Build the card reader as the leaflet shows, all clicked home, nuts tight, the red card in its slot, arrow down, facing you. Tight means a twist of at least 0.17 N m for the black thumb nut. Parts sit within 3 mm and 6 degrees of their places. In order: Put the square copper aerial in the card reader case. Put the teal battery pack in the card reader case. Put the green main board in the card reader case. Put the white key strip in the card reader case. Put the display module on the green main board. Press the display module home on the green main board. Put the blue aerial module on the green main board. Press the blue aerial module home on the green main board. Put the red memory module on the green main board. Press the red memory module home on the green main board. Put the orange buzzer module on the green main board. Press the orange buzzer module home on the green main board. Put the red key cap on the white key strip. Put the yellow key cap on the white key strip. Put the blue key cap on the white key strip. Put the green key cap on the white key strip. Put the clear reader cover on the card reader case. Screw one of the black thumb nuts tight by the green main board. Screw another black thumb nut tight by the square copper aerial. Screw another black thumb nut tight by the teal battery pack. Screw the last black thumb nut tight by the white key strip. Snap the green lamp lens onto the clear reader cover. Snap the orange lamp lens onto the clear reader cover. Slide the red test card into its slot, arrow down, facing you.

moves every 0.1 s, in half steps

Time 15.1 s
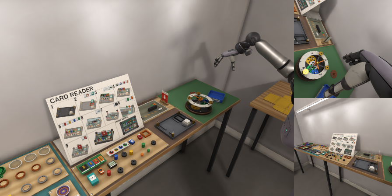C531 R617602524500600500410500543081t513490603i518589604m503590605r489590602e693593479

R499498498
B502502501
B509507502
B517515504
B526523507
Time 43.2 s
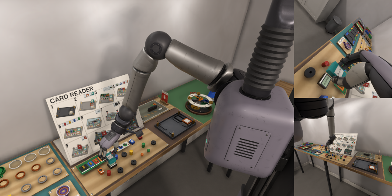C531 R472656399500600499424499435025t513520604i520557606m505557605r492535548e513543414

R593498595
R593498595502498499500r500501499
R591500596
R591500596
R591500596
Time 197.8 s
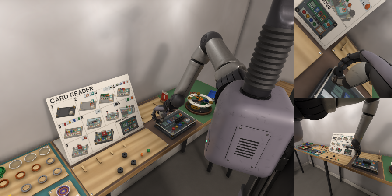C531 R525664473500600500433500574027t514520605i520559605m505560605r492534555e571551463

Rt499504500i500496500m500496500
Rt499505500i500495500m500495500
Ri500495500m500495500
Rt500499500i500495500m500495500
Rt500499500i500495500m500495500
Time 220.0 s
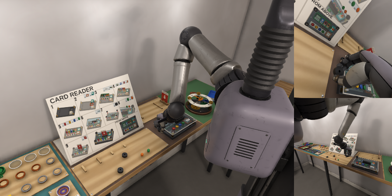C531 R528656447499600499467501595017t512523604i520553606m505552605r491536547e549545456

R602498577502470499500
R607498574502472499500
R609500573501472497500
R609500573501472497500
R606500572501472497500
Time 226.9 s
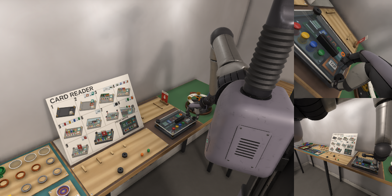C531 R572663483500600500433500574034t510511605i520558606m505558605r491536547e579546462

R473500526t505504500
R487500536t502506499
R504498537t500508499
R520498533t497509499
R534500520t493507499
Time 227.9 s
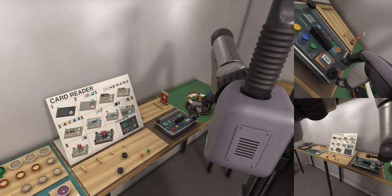C531 R577663486500600500433500574026t506520604i520558606m505558605r491536547e580547462

R479498469t502494501
R468498479t504497501
R463498496t506499500
R461500511t507502500
R471498527t506505500
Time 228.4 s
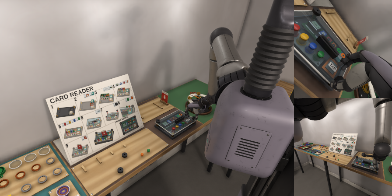C531 R571663484500600500433500574036t511510605i520558606m505558605r491536547e579546462

R483498537t504508500
R502498537t501510499
R518500534t498510499
R532500521t494507499e517506501
R540500506t493502499
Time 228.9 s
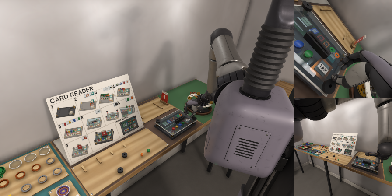C531 R572663490500600500433500574022t516524603i520558606m505558605r491536547e580547462

R538500487t492498500
R530500471t494495501
R518502458t496492501
R506502454t499490502
R501500464t501490502
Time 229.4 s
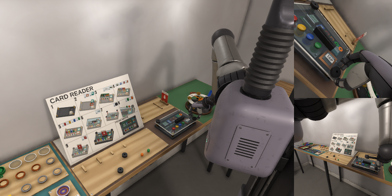C531 R577663485500600500433500574025t506521603i520558606m505558605r491536547e581547462

R497498480t504493501
Rt504500501i500502500m500501500r500499503
R499500498t503503500r500498505
Rt502504500m500502500r500498507
hold
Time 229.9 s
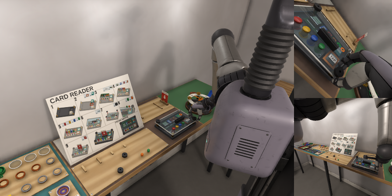C531 R577663483500600500433500574029t512518605i520560606m505559605r491534551e581547462

Rr500500504
R489498499t501501500i500499500
R475496500
R461496505
R457496510
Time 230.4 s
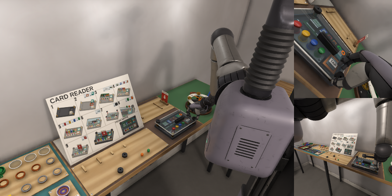C531 R574663483500600500433500574031t512516605i520559606m505560605r491534555e580547462

R465496522
R477498533t500506499
R496498537t499507499
R511500534t497507499
R527500525t496505499
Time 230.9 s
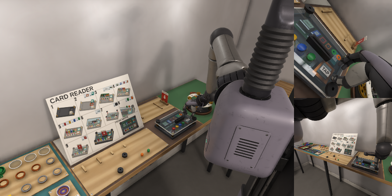C531 R571663489500600500433500574025t514522604i520559606m505560605r491534555e580547462

R535500509t495501500
R536498494
R530498477t498497501
R510498454t499496501e506498498
R482496428t501495501
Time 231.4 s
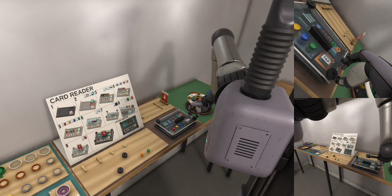C531 R577663486500600500433500574024t506523604i520559606m505560605r491534555e581547462

R478496423t503494501
R497496442t509497501
R530498482
R548500518t502501500
R549498538
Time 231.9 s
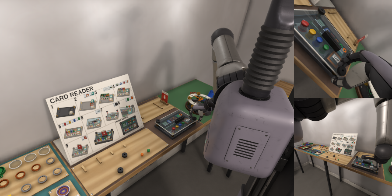C531 R579663480499600500433500574033t513518605i521561606m506566606r491534555e581547462

R536494549m499492499
R510492543i498496499m500493499
R480498528500500500500i498494499m500498500
R455502505i499498499m500501500
R444504479
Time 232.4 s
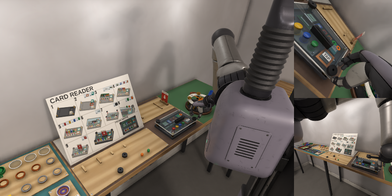C531 R578662486500600500433500574028t512518605i520559605m505559605r491534555e581547462

R452502459
R468500448i500501500e499494498
R490498453t506506500
R521498468
R542498494t501501500
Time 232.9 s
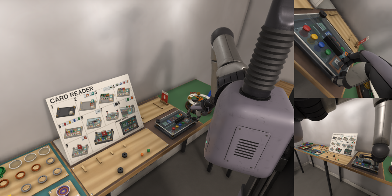C531 R574663478500600500433500574028t513519605i520559605m505560605r491534555e580546462

R553500520t499500500
R549498538
R537494547m499493499
R512494542m500494499
R480498528i499494500m500498500
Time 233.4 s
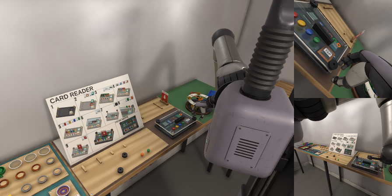C531 R582662485500600500433500574028t512519605i520561605m505559605r491534555e581547462

R455502505i500498500
R444502479m500501500
R462502468
R494504475t504502500
R513504487t507505500
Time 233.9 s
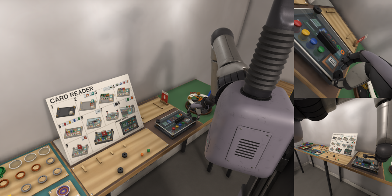C531 R576663482500600500433500574030t511517605i520559605m505560605r491534555e580547462

Rt506505499
R509502497t502502499
Rt499500500
hold
R499498498
Rt500505500i500495500m500495500
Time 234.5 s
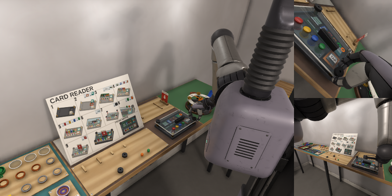C531 R577663482500600500433500574028t513519605i520559605m505560605r491534555e580548462

hold
Rt500505500i500495500m500495500
Rt499500500i500495500m500495500
Rt500501500i500499500m500499500
Rt501511497i499496499m500495498r500500499
Rt502521493i499492497m500492496r500500497
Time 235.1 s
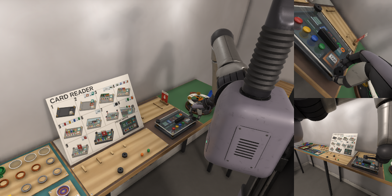C531 R577663482500600500433500574019t513523605i520554605m505554605r491534555e580548462

Rt503527490i498488496m499489495
R497498499500508500500m499489495
R498498501500524500500i498488496m499488495r500500498
R498498501500538500500t501521492i499489496m500489495r500500498e504494499
R500498500500548500500t500517494i499492497m500491496r500500498
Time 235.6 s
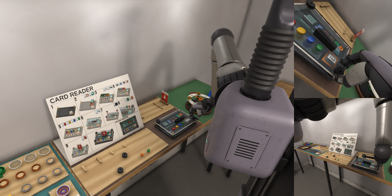C531 R577663482500600500444500583016t513524604i520552605m505553605r491534551e580547462

R500498500500550500500t501520493i498491497m500490496r500501498
R500498500500550500500t502519494i498493498m500491497r500501498
R500498500499550498500t503521493i499492497m500490496r500501498
R500498500499550498500t503523491i499490496m500489495r500501498
R500498500500550500500t503525490i498489496m500488494
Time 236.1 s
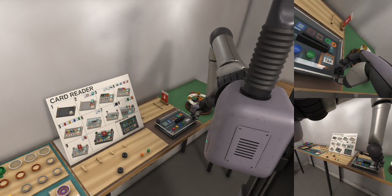C531 R577663482500600499479501598016t512524604i520552605m505554605r491535548e579546462

R500498500502550499500t503522492i498491497m499489495
R502498499502548499500t504524491i498491497m499488495r500501499
R502498499500548500500t505525490i498490497
R502498499500550500500
R501498497500550500500e494500500
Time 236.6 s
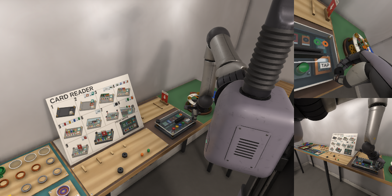C531 R577663482499600500516500599016t511524604i520552605m505554605r491537547e576546462

R501498497499550498500
R501498497500550500500
R502498499500550500500
R501498497500550500500
R501498497500550500500t506525490m499486494
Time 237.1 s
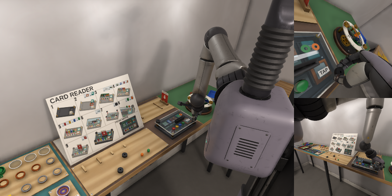C531 R577663483500600500550500586016t511525604i520552605m505554606r491537547e574546462

R503498497500550500500
R503498497500544500500
R503498497500534500500
R503498495500524500500
R503498495498520501500
